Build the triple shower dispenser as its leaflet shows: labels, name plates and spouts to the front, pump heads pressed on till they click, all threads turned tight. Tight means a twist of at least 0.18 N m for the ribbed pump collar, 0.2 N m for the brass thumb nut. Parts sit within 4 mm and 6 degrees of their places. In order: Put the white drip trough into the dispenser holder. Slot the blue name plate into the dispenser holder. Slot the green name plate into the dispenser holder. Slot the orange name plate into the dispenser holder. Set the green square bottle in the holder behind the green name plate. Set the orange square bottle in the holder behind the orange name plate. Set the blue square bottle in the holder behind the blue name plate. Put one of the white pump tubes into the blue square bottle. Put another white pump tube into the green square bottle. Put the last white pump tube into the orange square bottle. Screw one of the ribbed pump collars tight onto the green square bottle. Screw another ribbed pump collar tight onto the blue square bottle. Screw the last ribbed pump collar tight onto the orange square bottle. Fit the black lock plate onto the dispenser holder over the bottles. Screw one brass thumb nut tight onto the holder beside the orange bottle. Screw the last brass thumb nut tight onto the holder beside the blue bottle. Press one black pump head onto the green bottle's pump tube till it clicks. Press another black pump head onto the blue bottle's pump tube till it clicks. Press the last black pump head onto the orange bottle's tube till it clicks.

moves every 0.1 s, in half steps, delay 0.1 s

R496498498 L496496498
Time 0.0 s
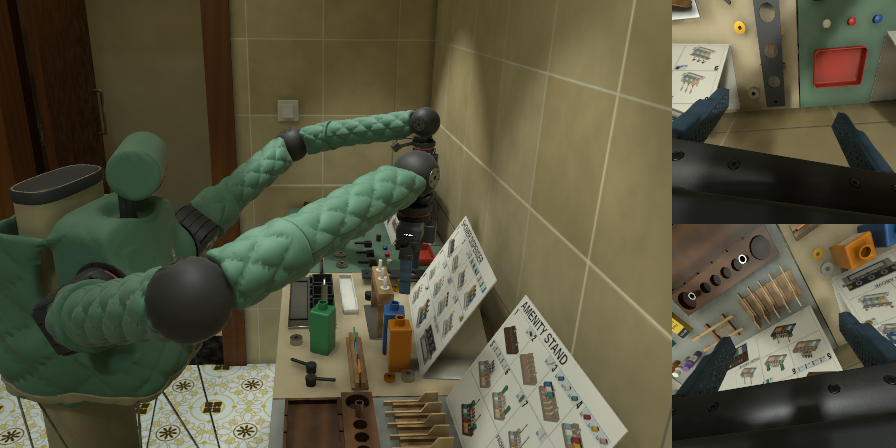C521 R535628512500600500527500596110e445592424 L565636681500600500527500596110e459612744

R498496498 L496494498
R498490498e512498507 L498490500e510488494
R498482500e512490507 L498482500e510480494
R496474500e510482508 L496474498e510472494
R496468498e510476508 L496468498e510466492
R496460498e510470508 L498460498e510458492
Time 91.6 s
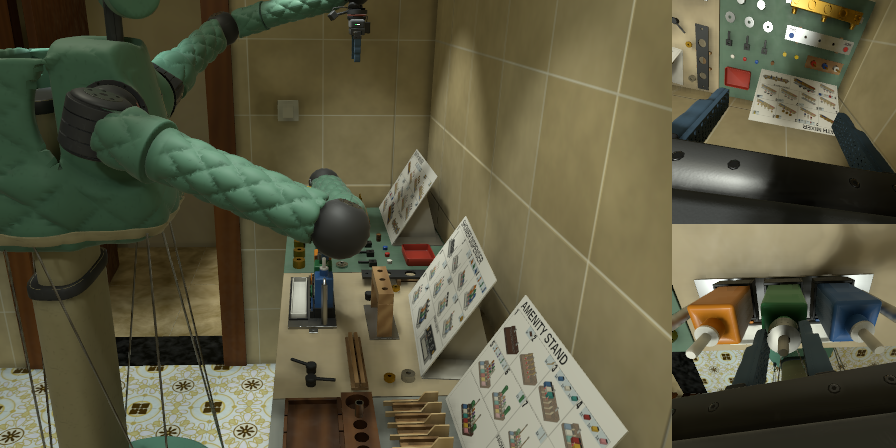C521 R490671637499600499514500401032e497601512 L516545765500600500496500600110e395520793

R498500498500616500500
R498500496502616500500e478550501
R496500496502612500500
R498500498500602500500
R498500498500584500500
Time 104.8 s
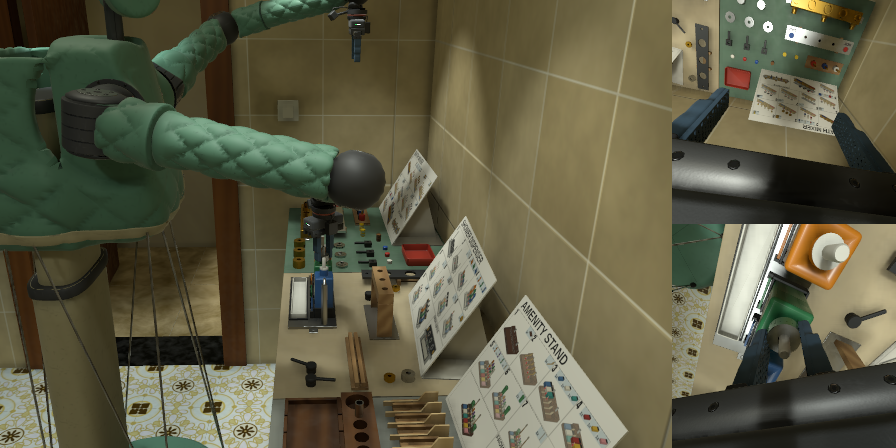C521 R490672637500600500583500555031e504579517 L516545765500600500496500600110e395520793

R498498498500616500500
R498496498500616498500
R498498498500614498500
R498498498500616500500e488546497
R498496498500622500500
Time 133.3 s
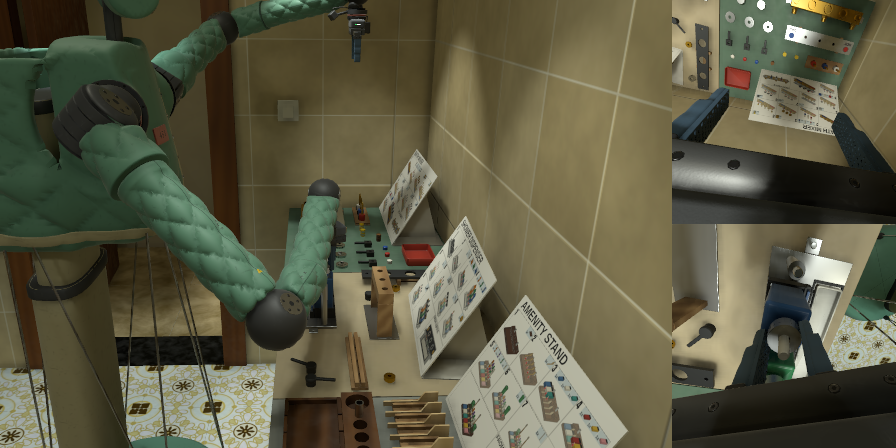C521 R491672617500600500409500459033e467641495 L516545765500600500497500600110e396520793

hold
R498498498500504500500
hold
hold
R498498498500502500510
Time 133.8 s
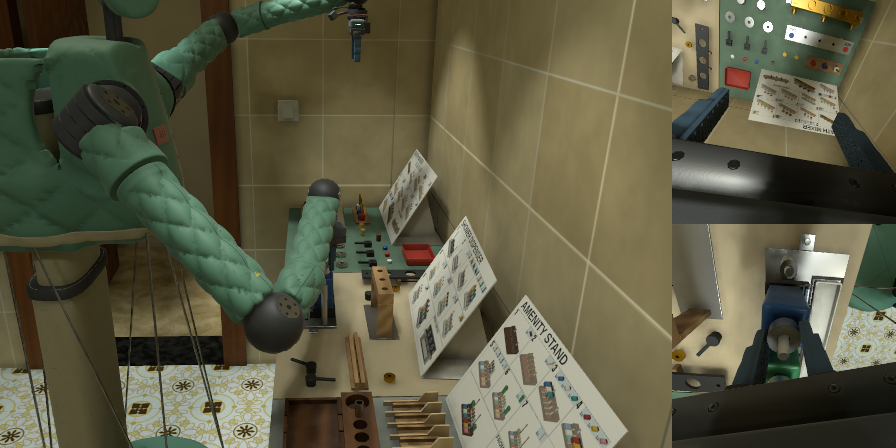C521 R491672617500600500406500467032e466643495 L516545765500600500496500600110e395520793

R498498498500502500509
hold
hold
R498492498 L498500494500500500497
R498468498 L511524475500506498500
R498440496 L526552457500514496492
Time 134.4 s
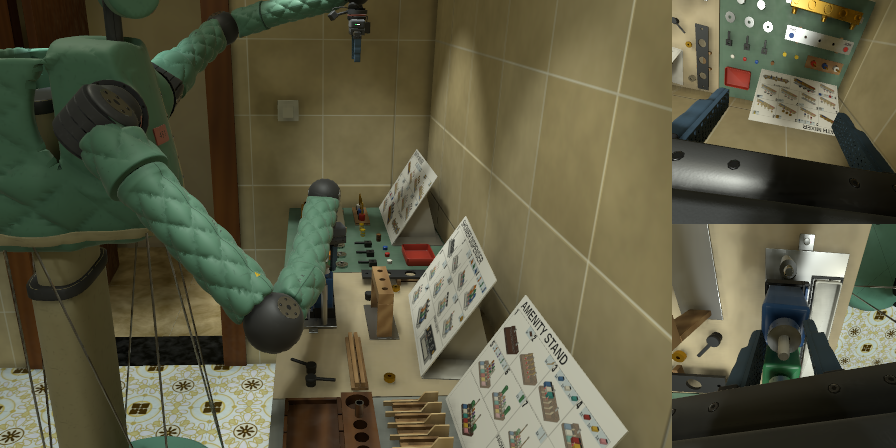C521 R491672617500600500405500468041e466643495 L516545765500600500496500600110e396520793

R499422482500498500500e532460494 L539576438500518496500
R500420462e538430466 L545590430500522496495
R498430426500496500500e529410429 L546594424500524494500
R497438396500494500500e509400395 L546596422500524494496e561494479
R496446380500494500500e483418387 L544594422500522494500e567496477
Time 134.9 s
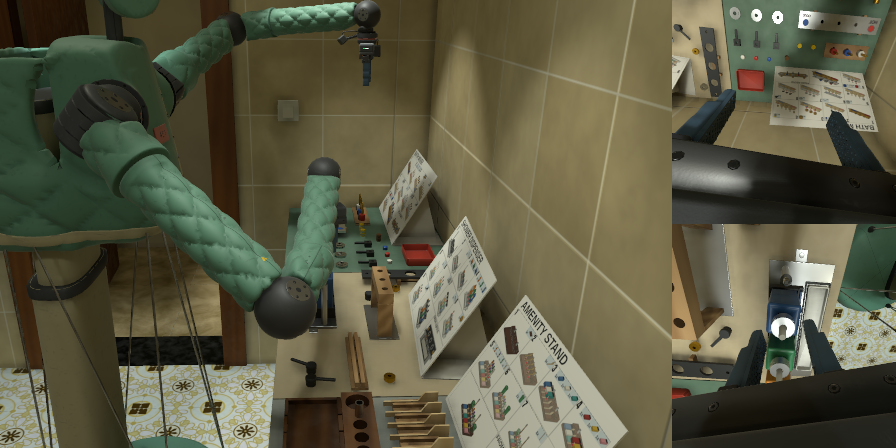C521 R491657612500600500406500467041e472630487 L525562753502600500511500599097e404520791

R496448376500494500500e461434390 L546594422498522492495e573496473
R496452374500494502500e447446392 L546598424498524492500e579502470
R496454376500494502500e439444395 L549596428498524494495e584504466
R498458374 L549598426498524494500e590508462
R498462378500496500500 L549596428498522494496e588512460
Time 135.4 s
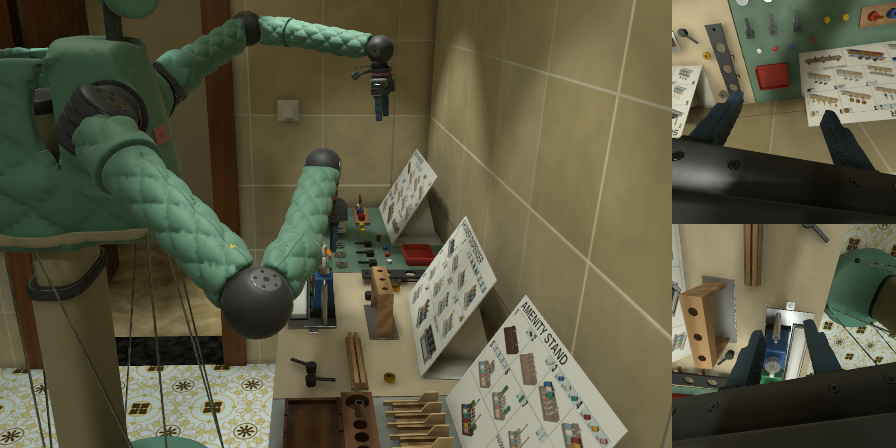C521 R491643578500600500408500461041e461611457 L539591731507600498534500594083e420520785

R498462374500494500500 L549598426498524494500e590518458
R496462374500494500500 L548596424498524494495e594524454
R498466374498494500500 L546594424496522494500e596528449
R496474378498494500500 L546596424496522494495e596534445
R497486396 L549596426496524494500e595540441
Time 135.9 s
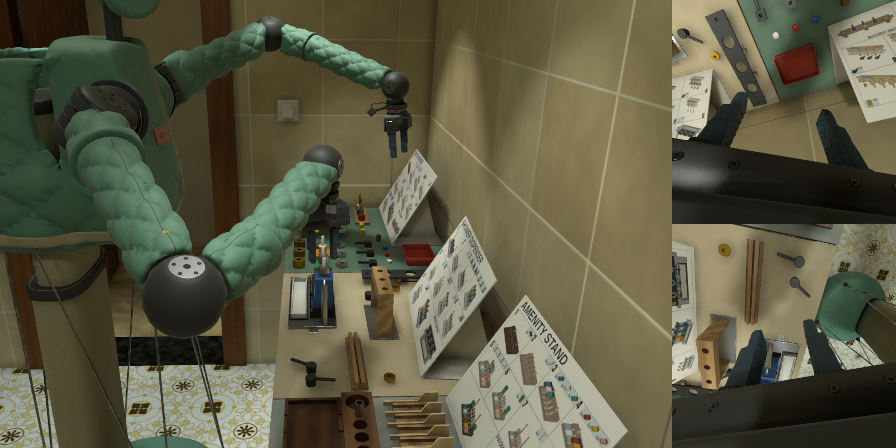C521 R491634546500600500410500457041e438594432 L552617712510599494552500585074e440524776

R496498424500496500500 L549596426498524494496e593546440
R500502458 L549598428496522494500e589550438
R499500484 L551600426496524494495
L549596430496522494500
L547600428496524494495e583574428
